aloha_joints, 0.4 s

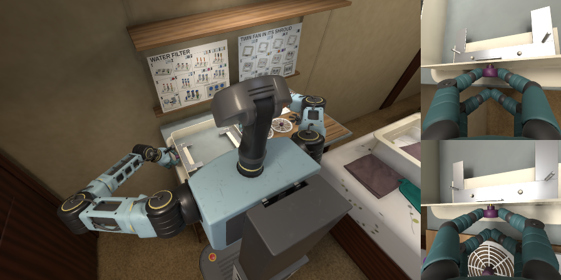R joints 77 57 -88 77 -67 88 -157, 470 -286 47, -28 39 -87, 95 -4 -32, 18, tips 18 -17 130, 19 18 131, -19 6 126, -19 -6 126. L joints 71 62 -88 111 -94 44 -142, 487 137 43, 27 -53 -81, -94 3 -33, 18, tips 19 16 130, 19 -19 131, -19 -6 126, -19 6 126. Torso joints 647. Base. Camera -188 204 828, 64 -27 -72, -44 -90 -6
[1.236, 1.083, -1.541, 1.944, -1.633, 0.771, -2.479, 0.17, 0.019, 0.016, 0.130, 0.019, -0.019, 0.131, -0.019, -0.006, 0.126, -0.019, 0.006, 0.126, 1.343, 0.991, -1.535, 1.339, -1.173, 1.541, -2.737, 0.16, 0.018, -0.017, 0.130, 0.019, 0.018, 0.131, -0.019, 0.006, 0.126, -0.019, -0.006, 0.126, 0.647, 0.000, 0.000, 0.000]

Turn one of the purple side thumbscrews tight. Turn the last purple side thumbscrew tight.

[1.150, 1.179, -1.559, 2.079, -1.996, 0.530, -2.353, 0.19, 0.019, 0.019, 0.131, 0.019, -0.021, 0.131, -0.019, -0.008, 0.126, -0.019, 0.008, 0.126, 1.333, 0.759, -1.560, 0.950, -1.093, 1.808, -2.781, 0.19, 0.018, -0.019, 0.131, 0.019, 0.020, 0.131, -0.019, 0.008, 0.126, -0.019, -0.008, 0.126, 0.648, 0.000, 0.000, 0.000]
